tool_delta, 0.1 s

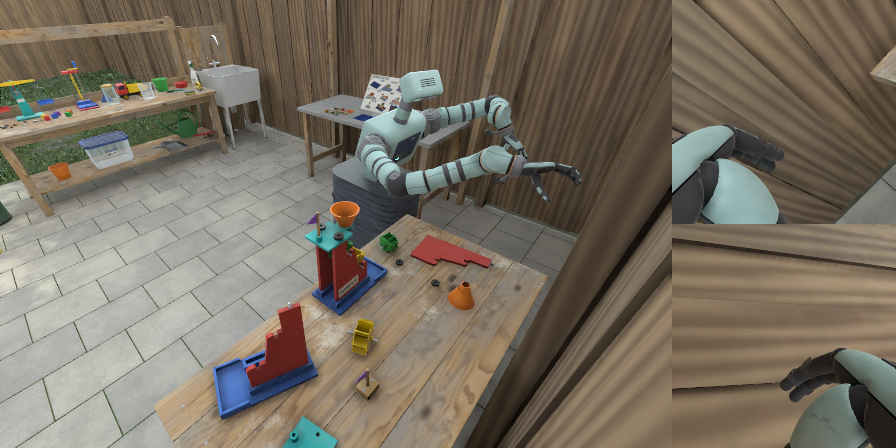R 615 458 764, 43 48 -76, 83 -55 12, 71, tips 13 -3 104, 18 81 105, 3 80 106. L 717 593 1227, 0 100 0, -72 0 70, 81, tips 13 10 103, 18 -89 104, 3 -90 105. Base. Camera 867, -2 59 81, 100 3 0

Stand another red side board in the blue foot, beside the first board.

R516519517482495505501m500500500 L500500500 B500500500
